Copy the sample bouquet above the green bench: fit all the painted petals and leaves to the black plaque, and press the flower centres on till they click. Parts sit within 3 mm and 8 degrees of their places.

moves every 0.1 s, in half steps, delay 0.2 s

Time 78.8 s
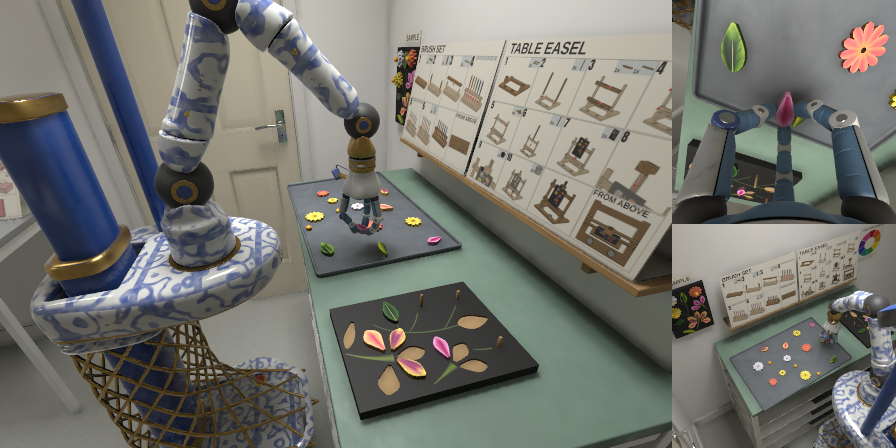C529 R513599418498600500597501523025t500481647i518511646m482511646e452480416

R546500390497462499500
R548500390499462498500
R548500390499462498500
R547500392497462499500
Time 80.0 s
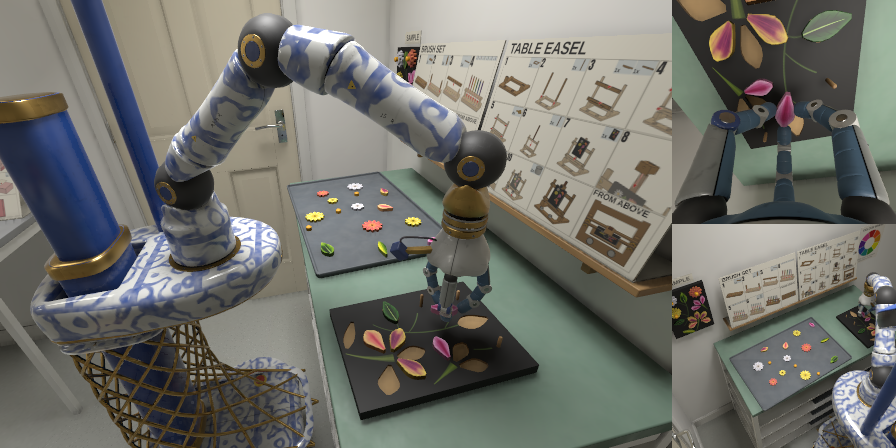C529 R544599345498600500546501589025t500481647i518511646m482511646e479503380

R525516451499482498500
R516522467497488499500
R509524482497494499500
R504516492
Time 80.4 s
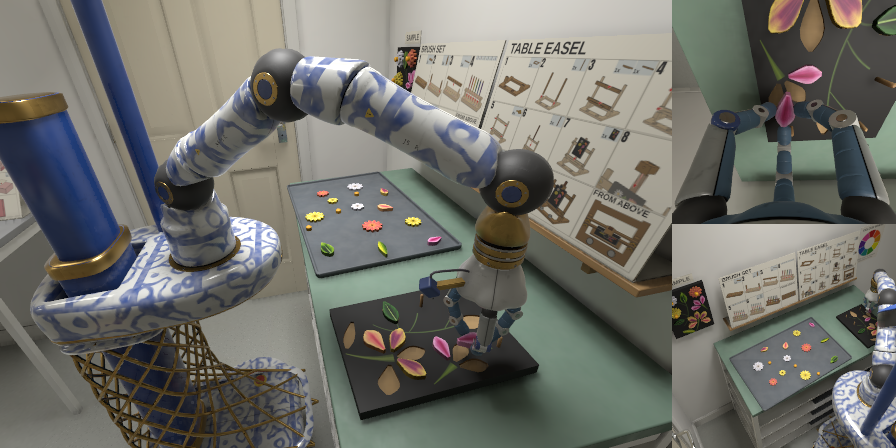C529 R549602335498600500534500594025t500481647i518511646m482511646e483511374

R501510497
R500508500
hold
R500502500
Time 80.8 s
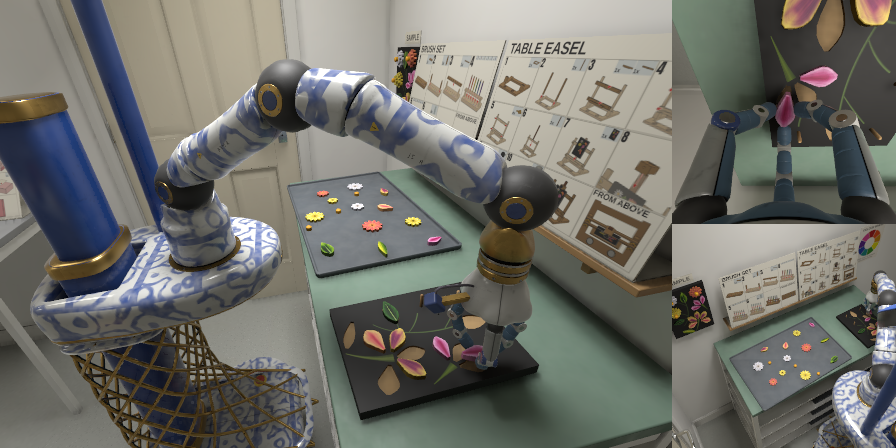C529 R550605333499600499532501595025t500481647i518511646m482511646e484515372

hold
hold
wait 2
R500506500500504500500
R502512499500508500500
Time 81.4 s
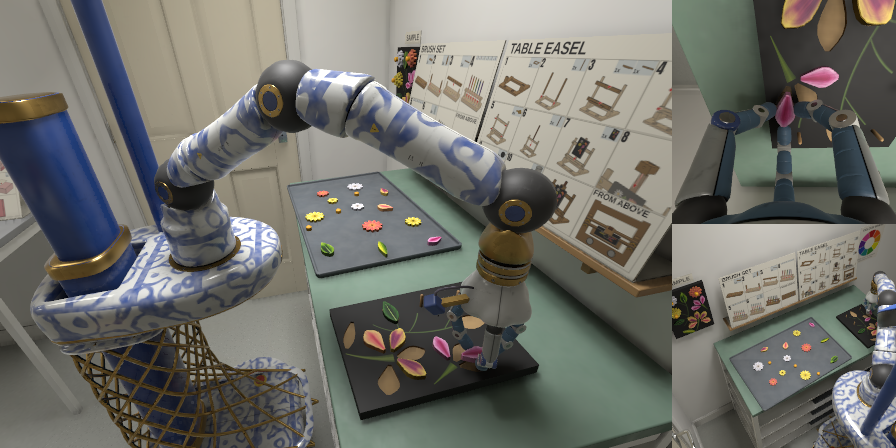C529 R550606333499600499532501595025t500481647i518511646m482511646e484515372

R502516499
R500514500
R498510501
R500506500
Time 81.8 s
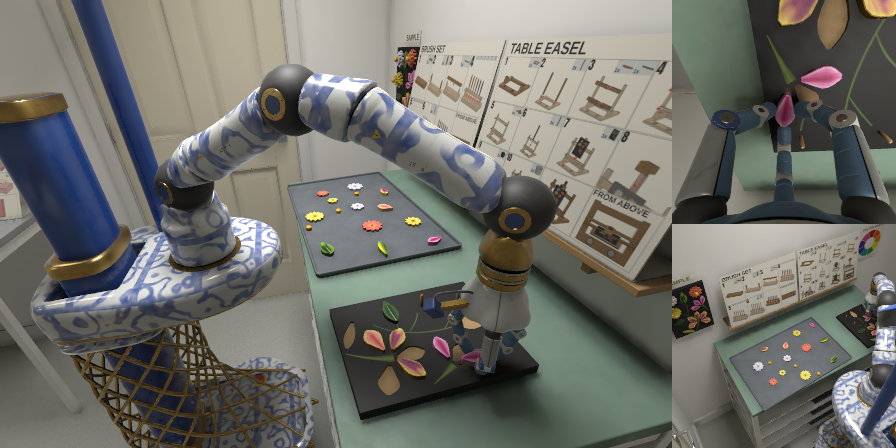C529 R550608333499600499535501594025t500481647i518511646m482511646e485516372

R500504500
R500504500
hold
hold
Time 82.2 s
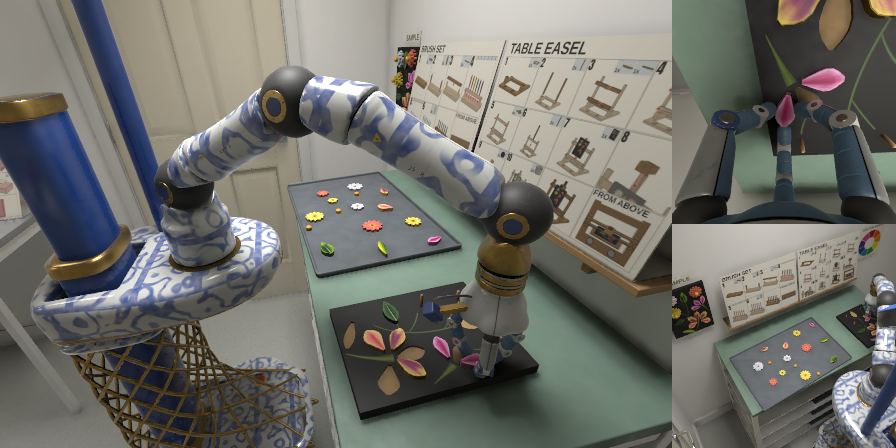C529 R550610333499600499535501594025t500481647i518511646m482511646e485517372

hold
Rt500501499i498499499m501499499
Rt500501500i499500500m501500500
Rt500499500i501501500m499500500
Rt500498500i502501500m498501500
Rt500497500i502501500m498501500
Rt500497500i503501500m497502500
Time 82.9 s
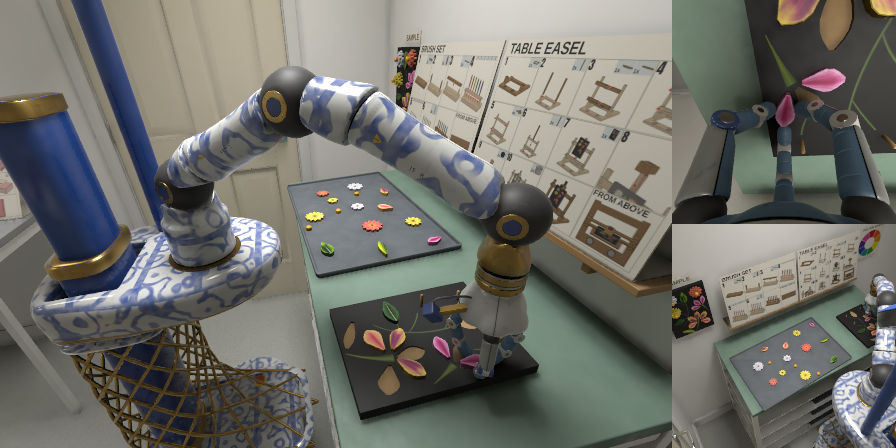C529 R550610333499600499535501594027t500480647i519512647m481511646e485517372

Rt500496500i502501500m498501500
Ri501500500m499500500
hold
hold
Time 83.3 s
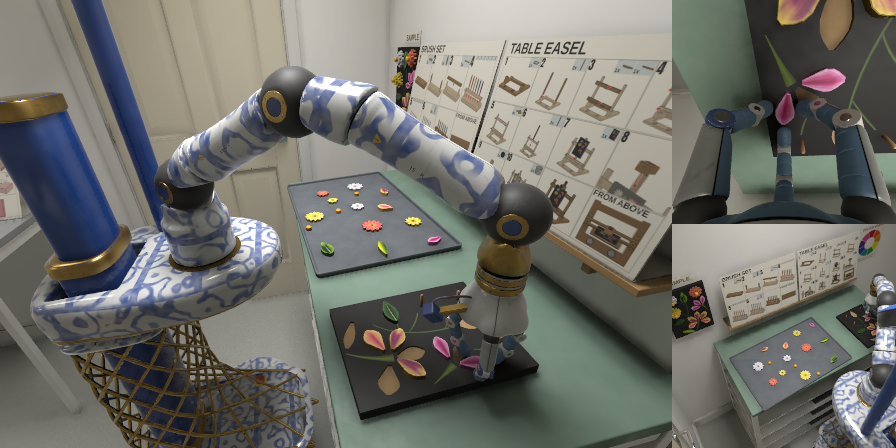C529 R550610333499600499535501594033t500476647i521513647m479513646e485517372

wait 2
R499486504
R500470513
R501466534500498500500
R505470556500494500500
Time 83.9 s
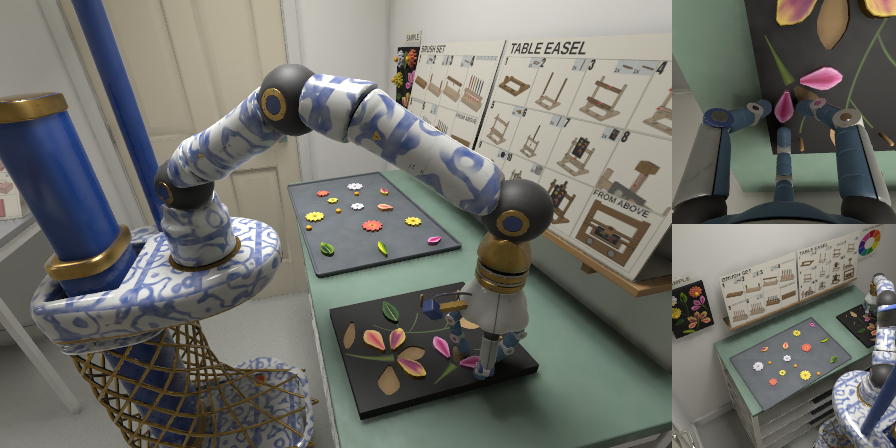C529 R550607334499600499535501594034t500475647i522513647m478512646e484515373

R504480579500492500500
R505490600500492500500e496466554
R507496612500490500500e498470560
R508498618501490502500e499476558
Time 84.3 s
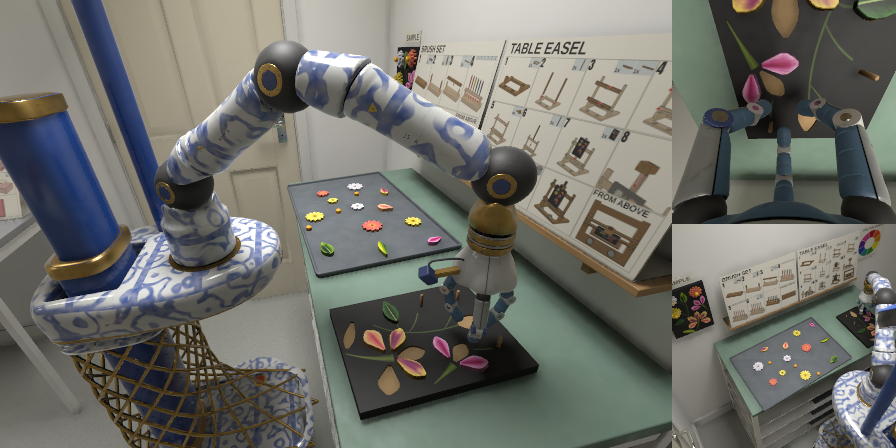C529 R551603347499600499531501595034t500475647i522513647m478512646e483509378

R506500619503490501500e498480554
R506500621503488501500
R508500620501488502500
R508500620500490500500
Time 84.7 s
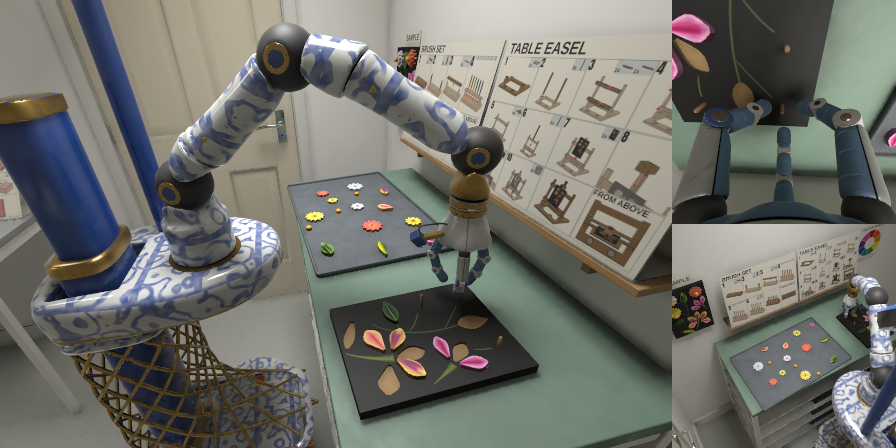C529 R553602373500600499524501597034t500475647i522513647m478512646e482503391

R507500616502490499500
R505500611502490499500
R507500597500492500500
R506500589501492502500
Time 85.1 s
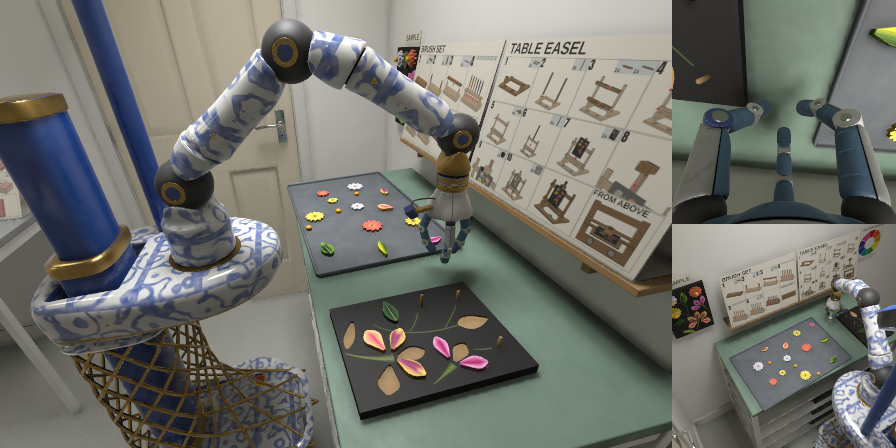C529 R554602399500600499516501599034t500475647i522513647m478512646e482501403

R505502575503492501500
R503504563502494499500
R502504548500496500500
R502506535
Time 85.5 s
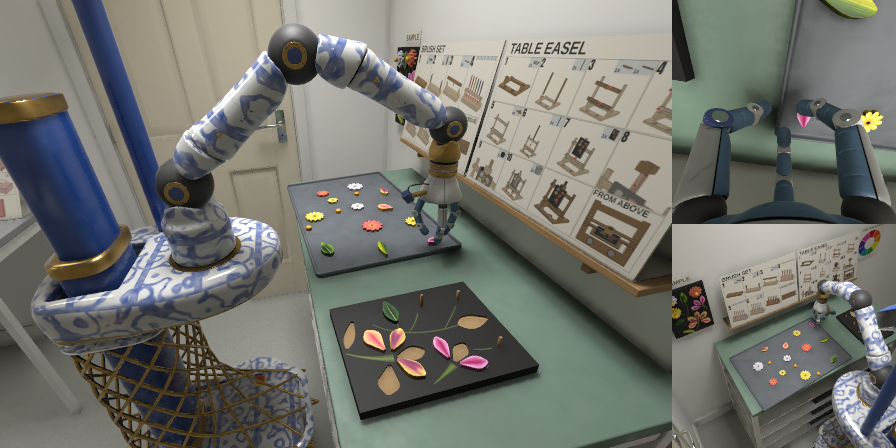C529 R555603419499600499510501600034t500475647i522513647m478512646e483503412

R502508518
R501508508
R499506503
R500504500
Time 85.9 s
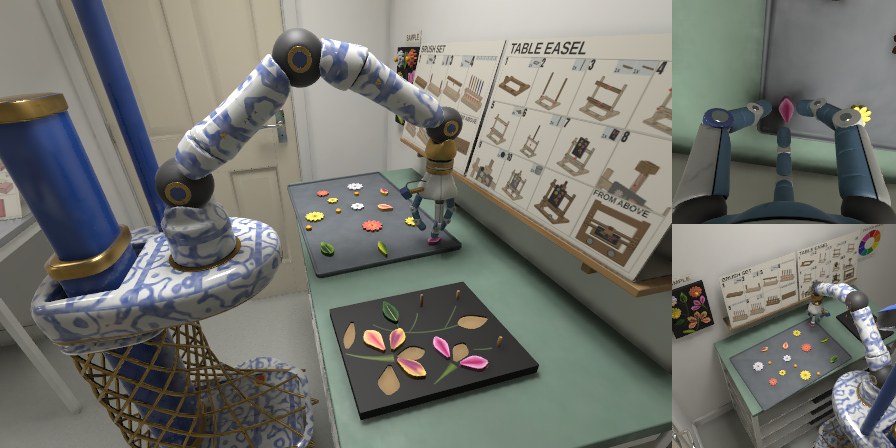C529 R556604424499600499509501600034t500475647i522513647m478512646e484504414

R500502500
R500502500
hold
hold
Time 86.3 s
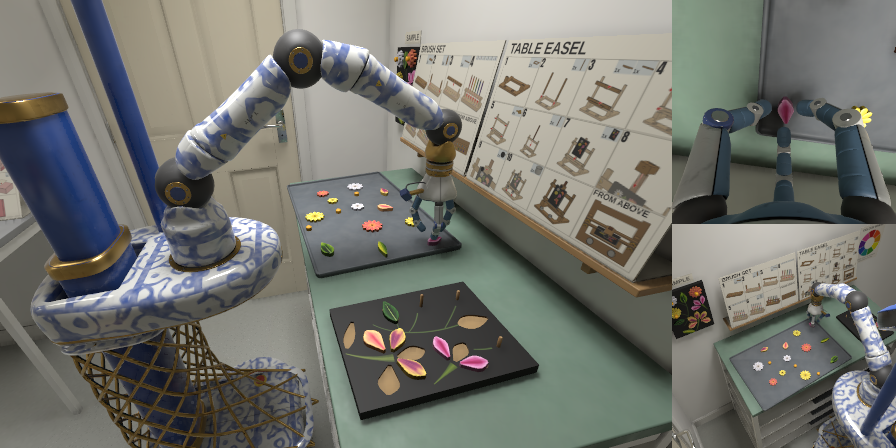C529 R556605424499600499509501600034t500475647i522513647m478512646e484504415

hold
Rt500508500i493496500m487508501
hold
Rm487508500
Rm490506500
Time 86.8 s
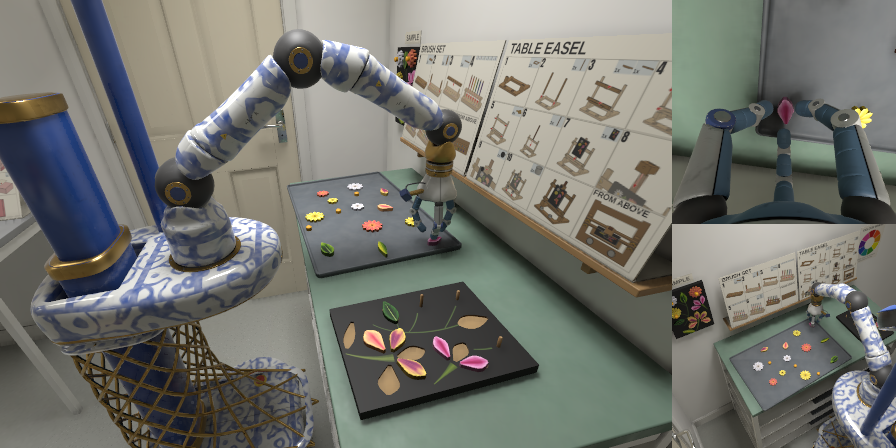C529 R556606424499600499509501600033t500479647i519511647m473516647e484504415

hold
hold
Rm498501499
hold
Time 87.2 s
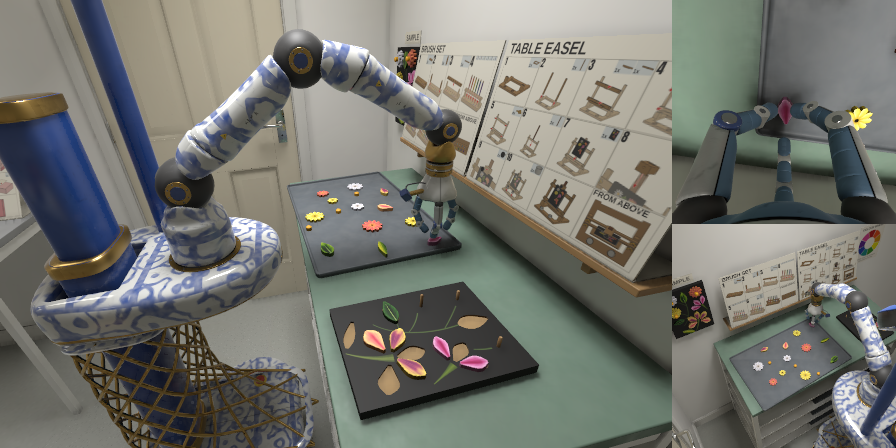C529 R556605424499600499509501600037t500483647i515509646m461523647e484504415

hold
R501504502500494500500
R501512504500490500500
R501522502
R500530500
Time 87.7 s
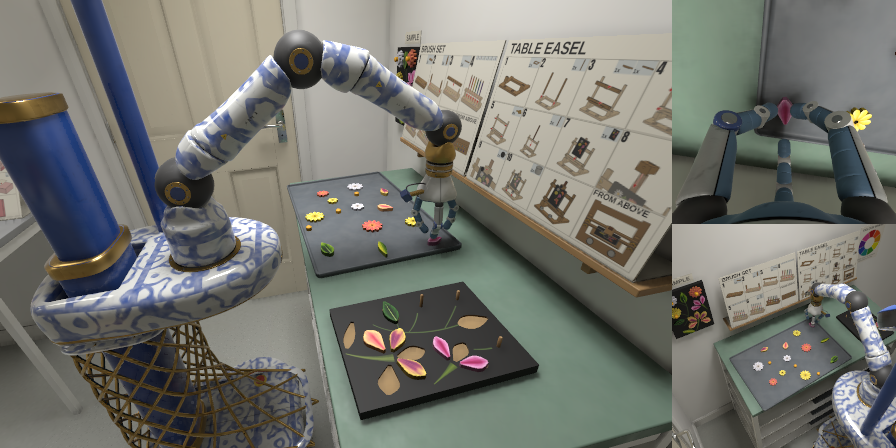C529 R556606425499600499506501600038t500483647i515509646m460524646e485505415

R500528500
R500522500
hold
R498504501
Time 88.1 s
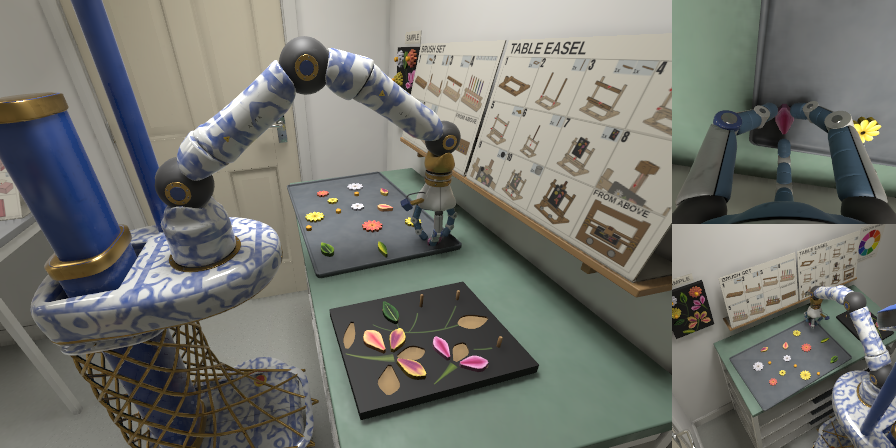C529 R556613425499600499504501600038t500483647i515509646m460524646e487508415

hold
R500500500
Rt500501500i499499500m502499500
hold
Rt500501500
Rt500502500m502499500
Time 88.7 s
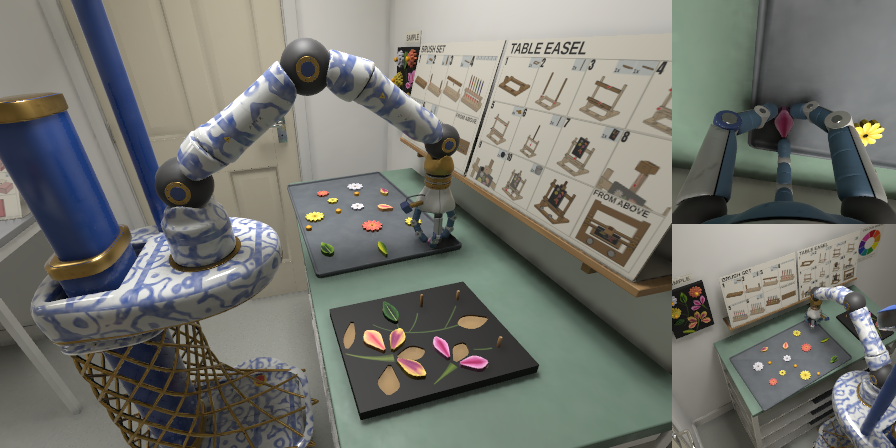C529 R556613425499600499504501600037t500483647i514508647m460523646e487508415

Ri499500500
Rt500502500
Rm501499500
Ri499499500m501499500
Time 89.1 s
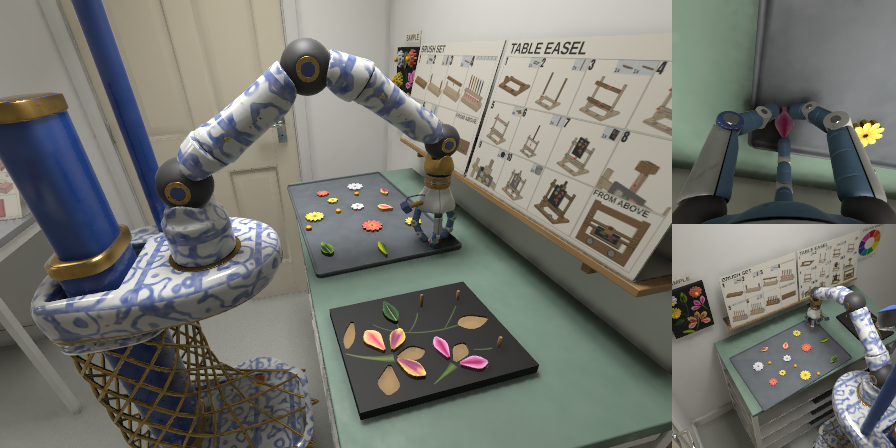C529 R556613425499600499504501600034t500485647i514508646m462522646e487508415

Rm501499500
Rm501499500
hold
Ri499499500m502499500
hold
R500496500
R499484498t500501499i498500500
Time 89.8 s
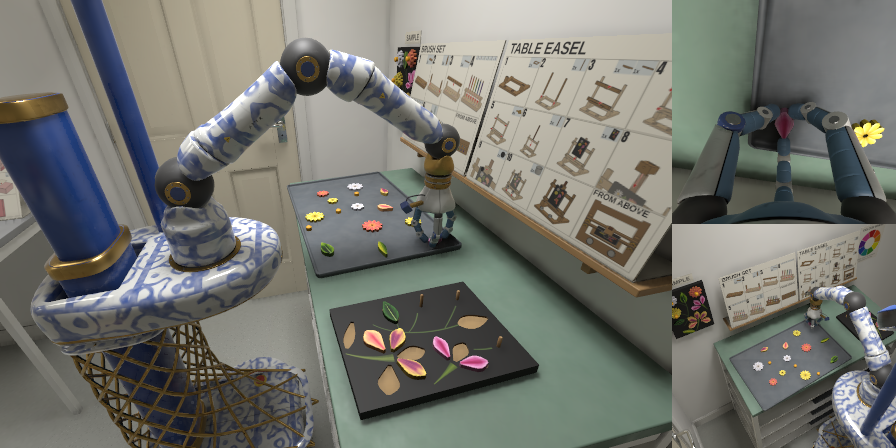C529 R556613425499600499504501600032t500486647i513507647m463521646e487508415

R499468496500502500500
R497456484500514500500
R496450470500528500500i498500499
R495458455500542500500
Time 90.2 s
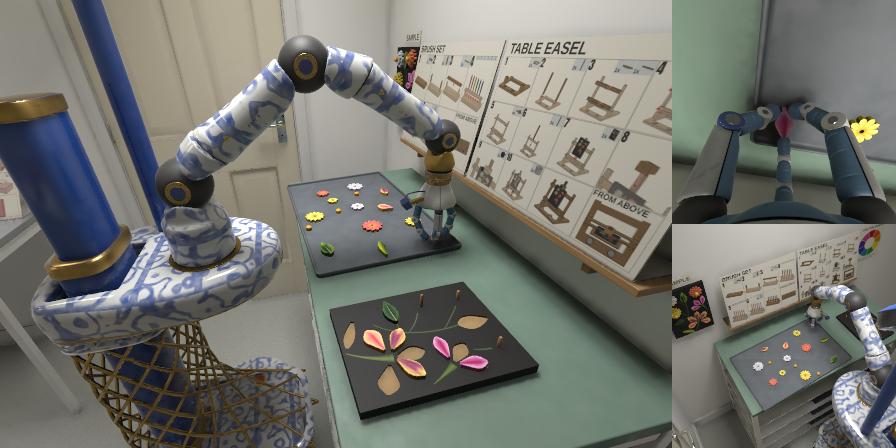C529 R556610424499600499505501600031t500486647i512507647m463521647e486506414

R495472443500554500500
R494486434500560500500t500501500
R493494432500564500500i499499499
R493498431500566500500
